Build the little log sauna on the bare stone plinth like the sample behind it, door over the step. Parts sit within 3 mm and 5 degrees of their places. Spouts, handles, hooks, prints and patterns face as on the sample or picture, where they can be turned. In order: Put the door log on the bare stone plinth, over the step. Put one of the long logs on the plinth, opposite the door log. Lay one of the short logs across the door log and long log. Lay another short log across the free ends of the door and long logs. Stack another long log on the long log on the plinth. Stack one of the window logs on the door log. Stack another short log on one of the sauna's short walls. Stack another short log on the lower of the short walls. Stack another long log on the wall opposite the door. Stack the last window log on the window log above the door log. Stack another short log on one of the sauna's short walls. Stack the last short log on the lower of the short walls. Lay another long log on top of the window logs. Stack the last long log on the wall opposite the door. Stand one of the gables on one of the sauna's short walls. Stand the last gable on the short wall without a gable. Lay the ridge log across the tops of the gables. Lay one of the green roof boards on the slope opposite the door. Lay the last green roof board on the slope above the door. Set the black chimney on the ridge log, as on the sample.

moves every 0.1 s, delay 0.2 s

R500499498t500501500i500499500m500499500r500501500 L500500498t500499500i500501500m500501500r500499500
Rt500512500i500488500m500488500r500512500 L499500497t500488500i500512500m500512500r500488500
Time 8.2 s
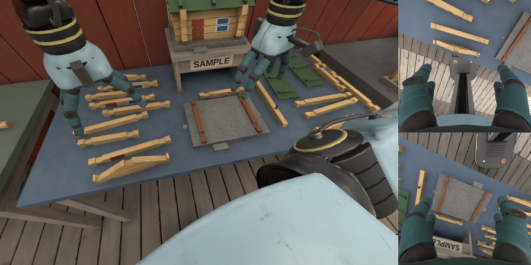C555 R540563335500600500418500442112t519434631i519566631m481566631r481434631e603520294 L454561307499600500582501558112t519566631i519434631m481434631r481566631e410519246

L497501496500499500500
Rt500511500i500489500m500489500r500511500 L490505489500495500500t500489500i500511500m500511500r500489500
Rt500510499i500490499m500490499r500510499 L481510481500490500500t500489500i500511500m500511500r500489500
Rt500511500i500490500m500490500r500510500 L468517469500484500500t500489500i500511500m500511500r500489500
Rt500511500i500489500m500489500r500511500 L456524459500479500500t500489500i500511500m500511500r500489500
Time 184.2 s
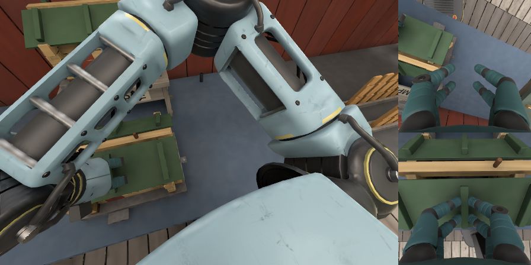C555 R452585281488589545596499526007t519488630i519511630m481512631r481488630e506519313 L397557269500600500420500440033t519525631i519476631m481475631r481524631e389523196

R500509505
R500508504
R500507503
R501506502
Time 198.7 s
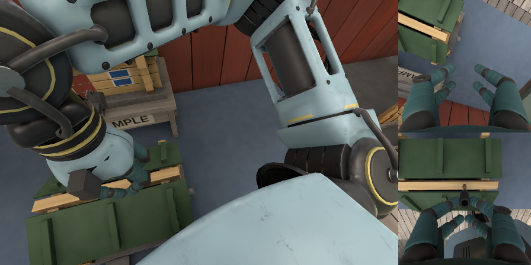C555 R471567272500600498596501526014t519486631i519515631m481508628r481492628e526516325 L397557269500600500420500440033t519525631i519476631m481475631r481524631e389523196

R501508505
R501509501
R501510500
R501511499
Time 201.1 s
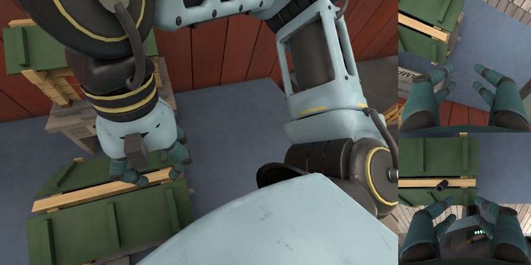C555 R487560276500600492597502525034t519475631i519525631m481524631r481476631e544518330 L397557269500600500420500440033t519525631i519476631m481475631r481524631e389523196

R526496500
hold
hold
hold
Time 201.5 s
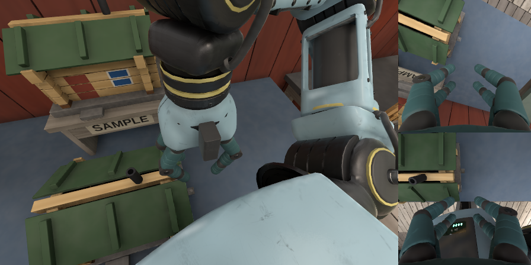C555 R502558277500600492597502525034t519475631i519525631m481524631r481475631e557521330 L397557269500600500420500440033t519525631i519476631m481475631r481524631e389523196

R502500500
hold
hold
hold
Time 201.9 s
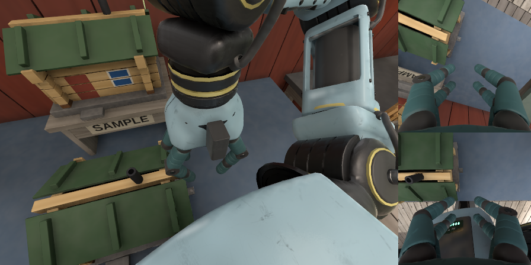C555 R504557277501600492597501526034t519475631i519525631m481524631r481475631e558521330 L397557269500600500420500440033t519525631i519476631m481475631r481524631e389523196

hold
hold
hold
hold
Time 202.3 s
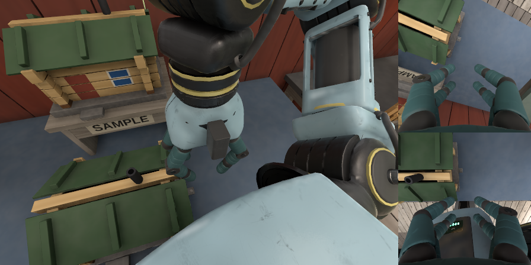C555 R504557277501600492597501526034t519475631i519525631m481524631r481475631e558521330 L397557269500600500420500440033t519525631i519476631m481475631r481524631e389523196

hold
hold
hold
hold
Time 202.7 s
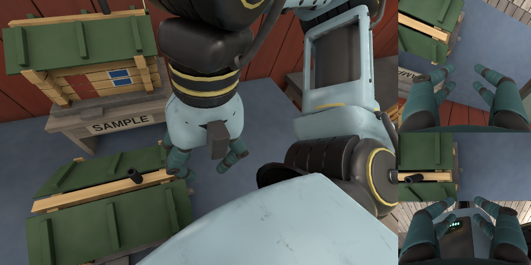C555 R504557277501600492597501526034t519475631i519525631m481524631r481475631e558521330 L397557269500600500420500440033t519525631i519476631m481475631r481524631e389523196

done
